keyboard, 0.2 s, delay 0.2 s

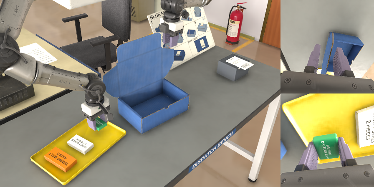R -179 773 898, 0 100 0, -69 0 -72, 45. L 121 586 1209, -1 100 2, 60 2 -80, 30. Base. Camera 1648, -1 58 81, 100 2 0

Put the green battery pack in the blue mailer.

R> d30 r20 w5 e2 x1
